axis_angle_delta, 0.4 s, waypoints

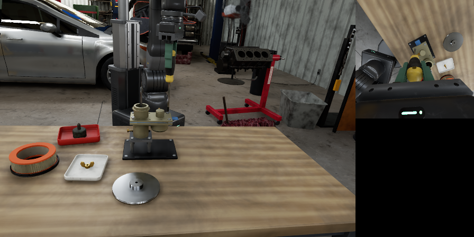R 357 -249 300, 0 0 -100, 42 -91 0, 32. Base. Camera 863 -846 439, -56 73 -39, 77 63 7

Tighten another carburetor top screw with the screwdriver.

position: 0.1 -0.1 0.0; rotation: -0.01 0.00 1.00 54.5; gripper: 0.0
base: 0.0 0.0 0.0
